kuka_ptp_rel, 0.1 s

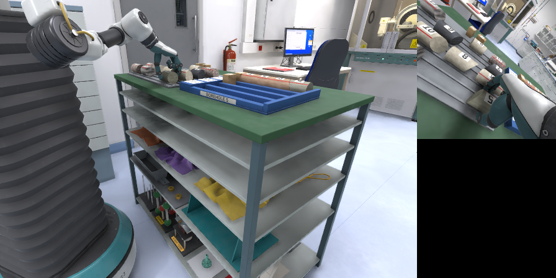R joints -18 25 121 -6 -70 47, 361 -373 921, 8 -4 -100, 84 -53 9, 54, tips 15 12 124, 24 81 125, 7 81 125, -10 40 66, -22 39 60. Torso joints 453. Base. Camera -472 -853 1060, 86 31 -41, 34 -94 1

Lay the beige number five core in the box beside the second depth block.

GRIP(43.5)
